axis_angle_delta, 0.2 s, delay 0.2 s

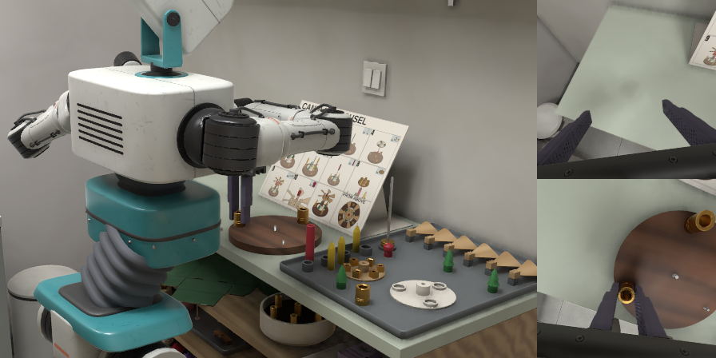R 363 120 43, 0 0 -100, 11 -99 0, 28. L 371 474 159, 47 17 -87, 34 -94 0, 128. Base. Camera -683 -1168 618, 64 72 -28, 75 -66 2

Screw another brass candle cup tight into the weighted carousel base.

right position: 0.0 0.0 -0.3; rotation: 0.00 -0.02 -1.00 2.3; gripper: 3.8
left position: 0.0 0.0 0.0
base: 0.0 0.0 0.0
